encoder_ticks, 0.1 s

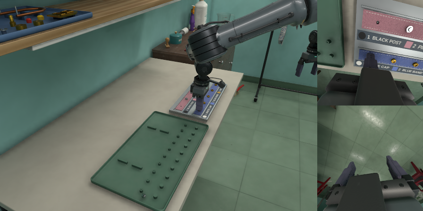R joints 17 1 3 84 -1 -101 -2, 527 -267 75, 0 0 -100, 0 -100 0, 94. L joints 26 64 -49 92 -70 -24 155, 377 437 38, -1 0 -100, 77 -64 -1, 0. Torso joints 510. Base. Camera -502 835 627, 83 -19 -52, -23 -97 -1
2237,2055,2081,3005,2033,902,2029,94,2342,2778,1488,3095,1248,1777,3808,0,510,0,0,2048

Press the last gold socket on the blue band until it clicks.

2237,2055,2082,3005,2033,902,2029,94,2341,2776,1487,3094,1252,1776,3807,5,510,0,0,2048
